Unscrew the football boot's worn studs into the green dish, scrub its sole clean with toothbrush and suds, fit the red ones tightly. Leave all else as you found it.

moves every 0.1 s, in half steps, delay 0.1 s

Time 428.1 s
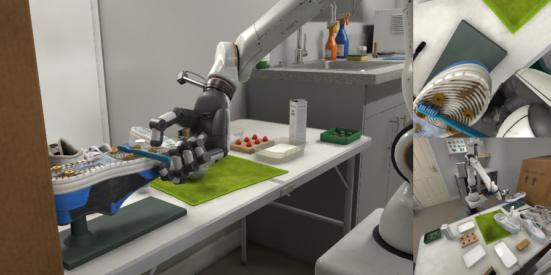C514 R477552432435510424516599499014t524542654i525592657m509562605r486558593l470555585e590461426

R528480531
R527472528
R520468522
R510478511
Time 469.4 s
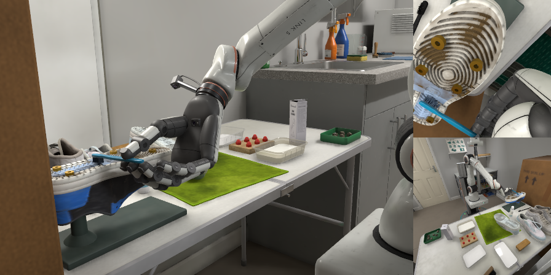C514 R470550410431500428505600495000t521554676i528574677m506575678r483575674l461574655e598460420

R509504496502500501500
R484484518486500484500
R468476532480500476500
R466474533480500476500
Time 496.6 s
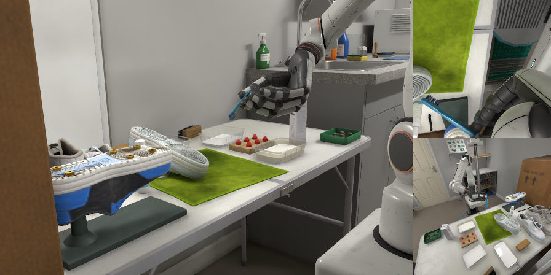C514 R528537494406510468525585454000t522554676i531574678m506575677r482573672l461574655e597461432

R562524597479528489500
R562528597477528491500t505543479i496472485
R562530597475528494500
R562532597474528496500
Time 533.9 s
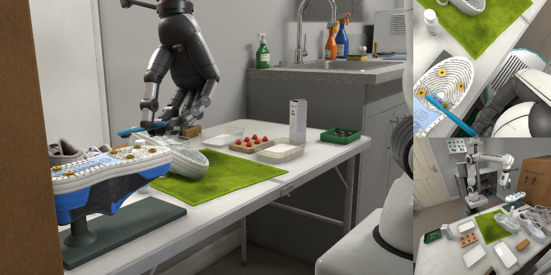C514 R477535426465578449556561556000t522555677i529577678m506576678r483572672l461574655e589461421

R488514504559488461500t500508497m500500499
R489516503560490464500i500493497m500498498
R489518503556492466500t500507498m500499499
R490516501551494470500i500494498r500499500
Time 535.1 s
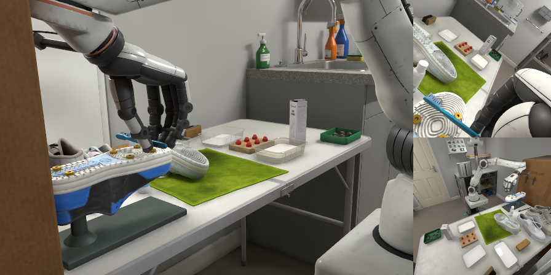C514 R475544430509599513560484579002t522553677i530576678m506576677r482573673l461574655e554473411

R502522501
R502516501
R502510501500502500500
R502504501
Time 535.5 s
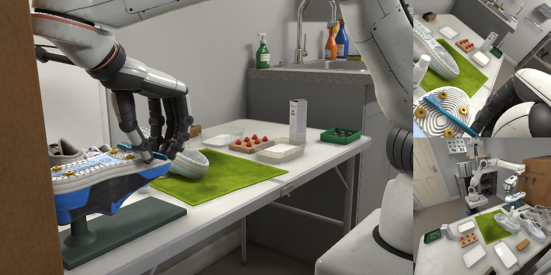C514 R475549430509599514561484578002t522553677i530576678m506576677r482573673l461574655e554473411

R502500501500500500500
hold
hold
Rt500503499i500498499r500499500
Rt500499500i500499500r500500501
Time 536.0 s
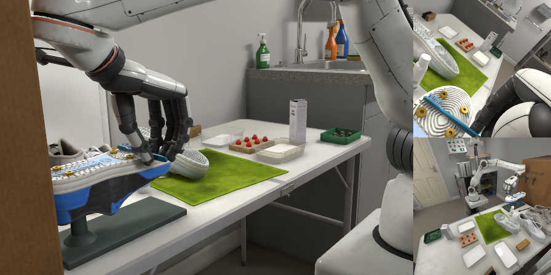C514 R475549430509599514561484578002t522553677i530576678m506576677r482573673l461574655e553473411

Ri500501500m500501500r500501500l500501500
Rt500499500i500502500m500502500r500502499l500502500
Rt500498500i500503500m500503500r500503499l500503500
Rt500497500i500503500m500504500r500503500l500504500
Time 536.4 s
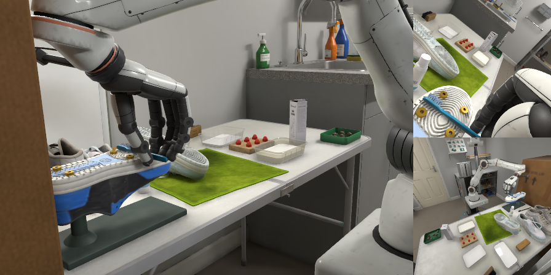C514 R475549430509599514561484578005t522551677i530578678m506577677r482574673l461576655e553473411

Rt500493500i500509500m500510500r500512500l500509500
Rt500495500r500512500
Ri500506500r500510500l500509500
Rm500502501l500508500
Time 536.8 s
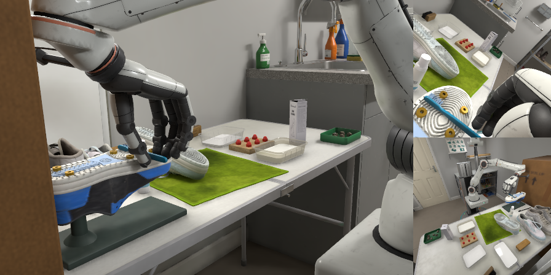C514 R475549430509599514561484578021t522545677i530587678m506587677r482587673l461586655e553473411

hold
hold
Rt499500500
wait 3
R503492499
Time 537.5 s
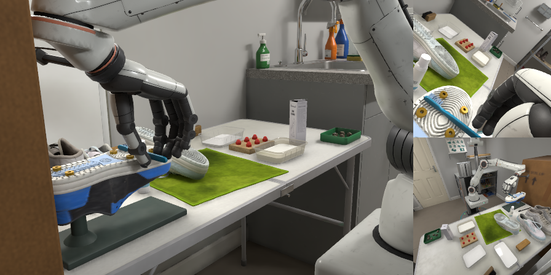C514 R475549430509599514561484578022t521544677i530588678m506588678r482589673l461592655e553473411

R503480499
R502466501
R502456501
R502450501
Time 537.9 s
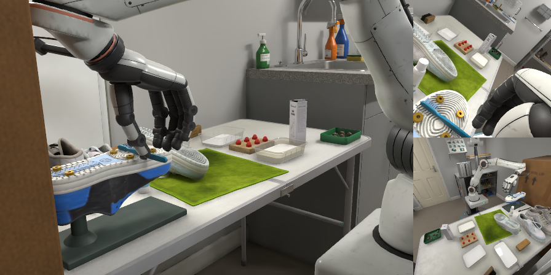C514 R475543430508599514561484578022t521544677i530588678m506588678r482589673l461592655e554473411

R503446499
R502456501
R502480501
hold
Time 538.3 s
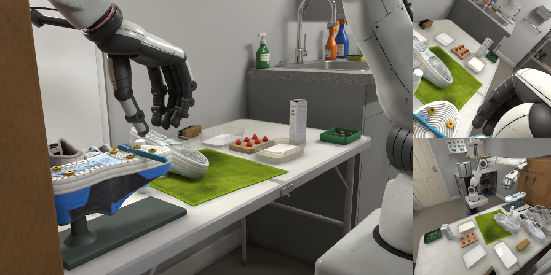C514 R475534430508599514561484578022t521544677i530588678m506588678r482589673l461592655e555472411

hold
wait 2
Ri500501501
Rt500494501i499509502m500496496r500499499
Rt499476503i497529504m501480479r501484489l502494498
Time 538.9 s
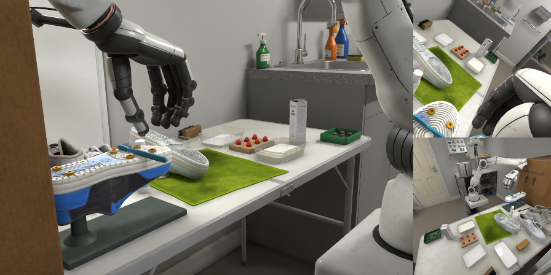C514 R475535430509599514561484578023t521544677i530589679m506588678r482589673l461592655e555472411

Rt500457502i494547501m502475454r503468464l508473481
Rt501452498i493546496m502484444r503472442l510463456
Rt501465495i495529494m502494459r502488441l506475442
Rr501501464l500494458
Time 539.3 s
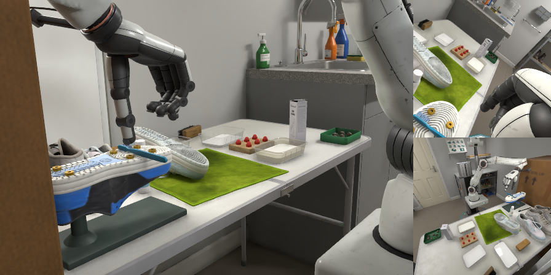C514 R475535430509599514561484578076t521502679i524637680m508562629r485556632l469562632e555472411

Ri499503499m500499492r500501490l499503481
Rm500501494r500500497l501500494
R503498502498500503500t500502501i500497501r500500496l501500494
R507498507488502509500t500508502i500492502r500501496
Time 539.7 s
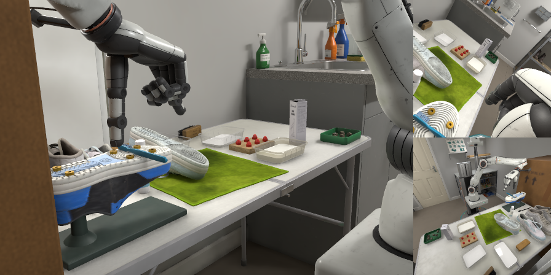C514 R475535430509599514561484578099t521485675i521648676m509561607r486556598l470555589e555472411

R512498512475504518500t500511501i500489501
R515500514467506527500t500512500i500489500
R518502513461508532500t500509500i500489500
R518504516458508538500i500488500
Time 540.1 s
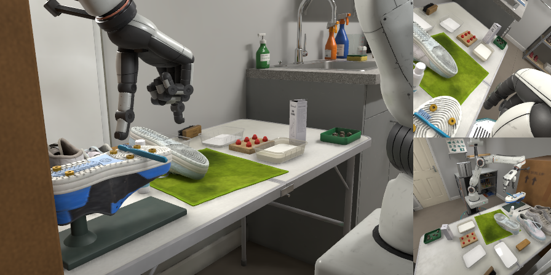C514 R476535432497600498564503577081t521496678i522635678m509562606r486557594l470556585e563468415

R520504517454508540500t500504499i500487500
R523506516451510545500t500509500i500488500
R523508516450510547500t500511500i500488496
R521510515452510548500t500510500i500488489
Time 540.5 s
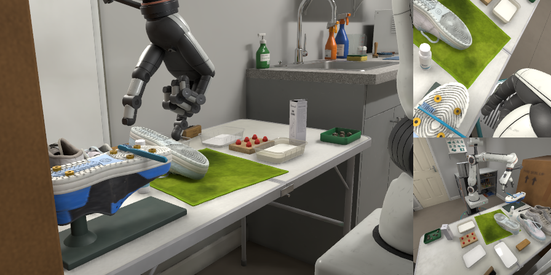C514 R478537433467588467561547564065t521505677i522619678m509562606r486557594l470556585e585461420

R521512515454510547500t500510500i501488482
R521514515456510548500t500509498i502489484
R520514513459510548500t500509494i502490491
R519518512460510546500t500510487i501490497
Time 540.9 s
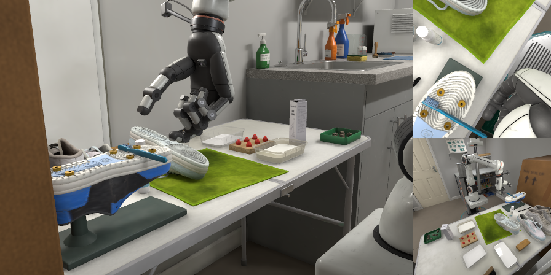C514 R480538435434549443537587533040t522520676i523599658m509562606r486557594l470556585e608461415

R517522511462510547500t502511480i501494499
R514532508467508543500t502510485i501495500
R510544506475506534500t501509492
R509550505485506521500t501508498i500498500
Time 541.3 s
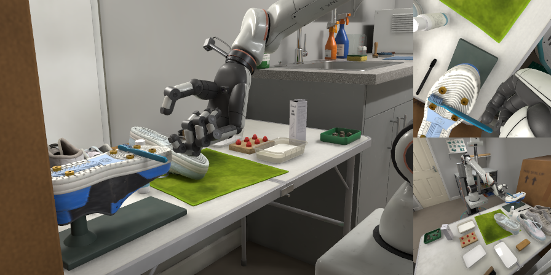C514 R482542436421509439507600506021t524534656i525591657m509562606r486557594l470556585e608461413

R506548501494502510500t501507499
R503532499499500502500
Rt500503500
R503502499t500499499i500498499r500500499
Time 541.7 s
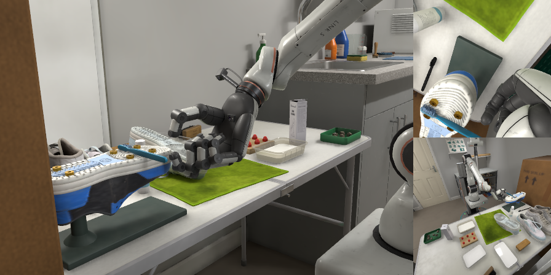C514 R483550437420500440500600500013t524542655i525590657m509562606r486557594l470556585e604460415

Rt500501499i500496498m500500496r500501496l500500497
Rt500499500i500499500m499500500r499500500l501500500
Rt500501501i500501501m500500501r500500502l500500501
Rr500500502
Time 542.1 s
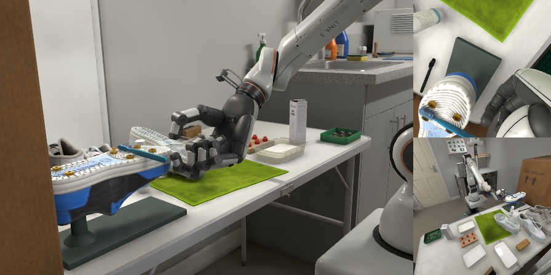C514 R483550437420501441500600501011t524542654i525588656m509562603r486557592l470556583e604460415

hold
hold
R489504491
R480508483
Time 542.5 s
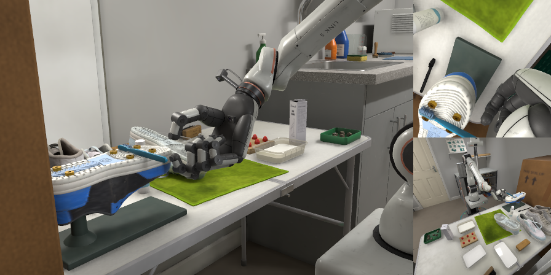C514 R483550437420501441500600501012t524543655i525590657m509562605r486557594l469556585e604460415

R475510480
R477508481
R479504485
R482502487
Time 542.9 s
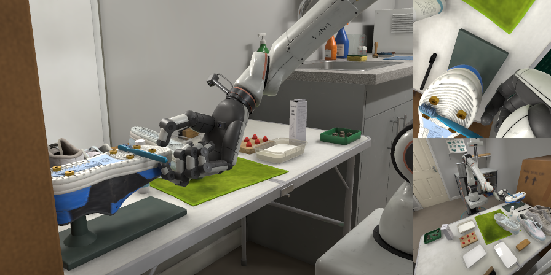C514 R476553432420501440500600501012t524543655i525590657m509562605r486557594l469556585e601460418

R486500489
R489498491
R495498497
hold
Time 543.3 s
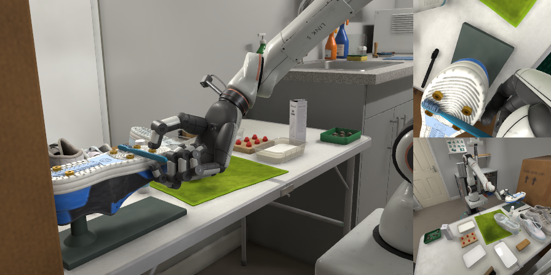C514 R474553430420501441500600501012t524543655i525590657m509562605r486557594l469556585e600460419

hold
Rt500503500i500497500
Rt500506500i500495500
Ri500494500
Ri501494500
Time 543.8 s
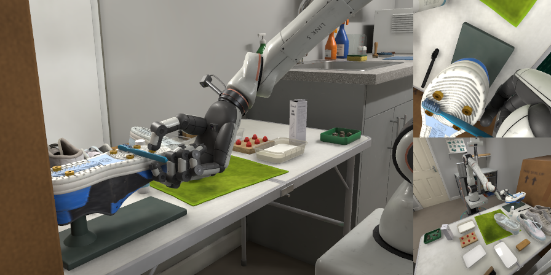C514 R474553430420501441500600501006t524547655i525586657m509562605r486557594l469556585e600460419

Rt500502500i501494500
Rt500502500i501494500
Rt500503500i501494500
Rt500504500i501494500
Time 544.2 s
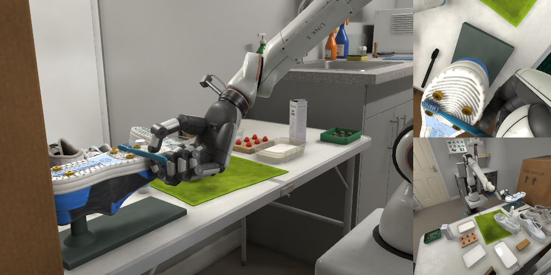C514 R474553430420501441500600501000t524550655i526579657m509562605r486557594l469556585e600460419

Rt500505499
Rt500502499i500497498
Rt501506496i501493495m500500497r500500497l501500497
Rt501509495i502490493m500500495r500500496l501501496
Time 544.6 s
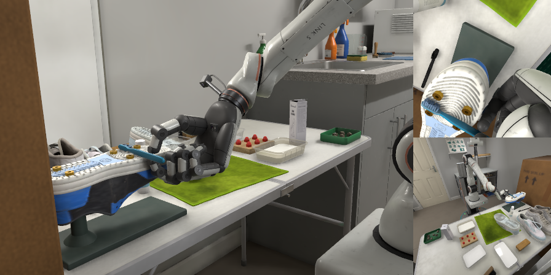C514 R474553430420501441500600501000t524551655i526577658m509562604r486557593l470556584e600460419

Rt501511494i502489493r500500496
Rt502513494i502489494m500500495r500500496l501501496
Rm500500496r500500496
Rm500500496r500501496l501501497
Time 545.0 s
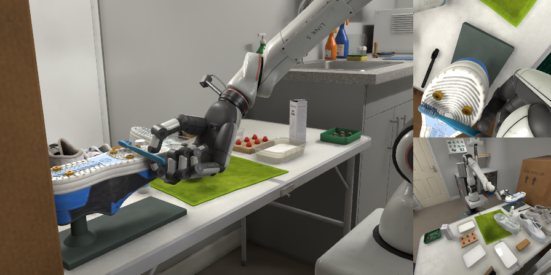C514 R474553430420501441500600501000t524551655i527576657m509562598r486557588l470557579e600460419

Rt502512494m500500496r500501496l500501497
Rm500500496r500501496l500501497
R501498498m500500496r500501496l500501497
R500494500m500501496l500501497
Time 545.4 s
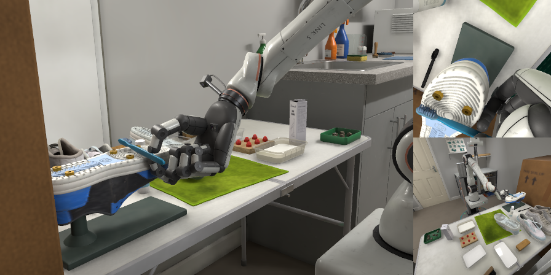C514 R474553430420501441500600501000t524551655i528576657m509562593r486558583l470558575e600460419

R500490500r499502498
R502484501m500502498r499502498
R503478499
R502468501
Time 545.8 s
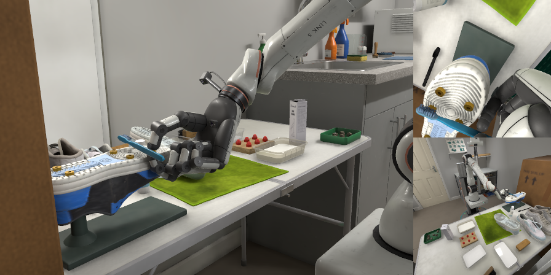C514 R474549430419501441500600501000t524551655i528576657m509564589r486560580l469559573e602460417

R500464500
R500474500
hold
hold
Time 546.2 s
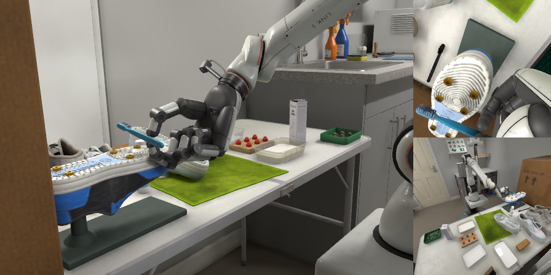C514 R474544430419501441501600501000t524551655i528576657m509564589r486560580l469559573e605460416

hold
R501486503507498488500
R502474504517496476500
R501474503527496467500
R500482504531494461500
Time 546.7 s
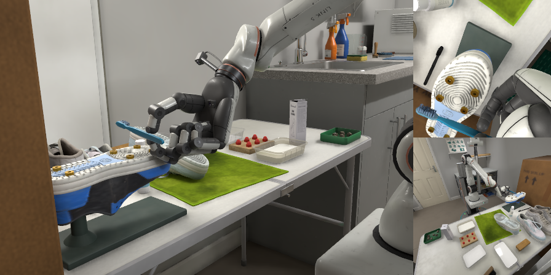C514 R474543430421511440509599507000t524551655i528576658m509564589r486560580l469559573e607461415

R498484503536494457500
R495486504536494457500
R494486501539494456500
R494488501541494452500
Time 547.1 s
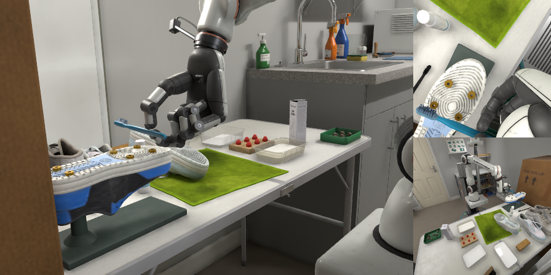C514 R474541431432549445538587531000t524551655i528576658m509564589r486560580l469559573e604460418

R493486500545494450500t503512494r500501499
R490488501546494448500
R489492498545494450500
R490494496546494453500
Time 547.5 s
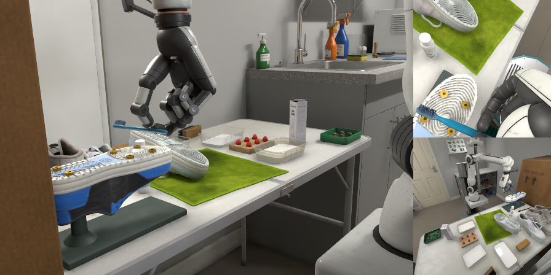C514 R475540432460584464563554556000t524551655i528576658m509564589r486561579l469559572e586461421

R493496496544494455500
R493498496540494459500
R493500496532496468500
R498502496518500483500
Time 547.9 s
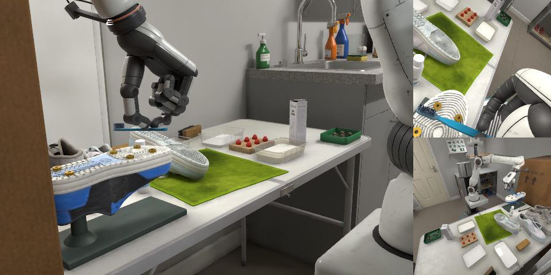C514 R475540433492599493571510570000t524551655i528576658m509564589r486561579l469559572e563468417

hold
R502498501
hold
hold
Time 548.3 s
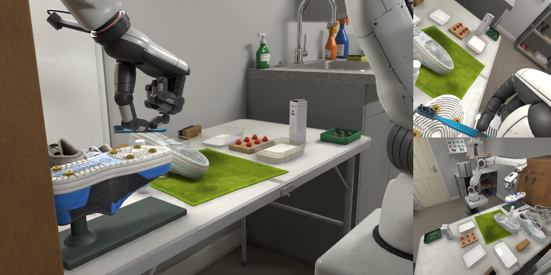C514 R475540433500600501571499570000t524551655i528576658m509564589r486561579l469559572e557471415

R503516499500498500500
R503532499500496500500
R503532499
R502526501
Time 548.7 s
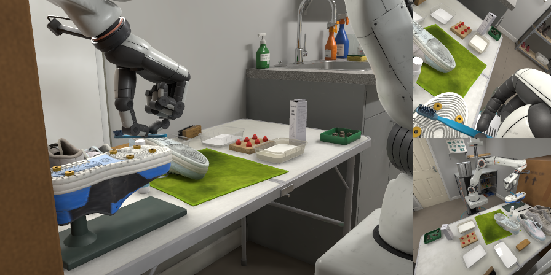C514 R475544433500600501570499571000t524551655i528576658m509564589r486561579l469559572e557471415

R502522501
R503524499
R503520499t504513493
R502518501
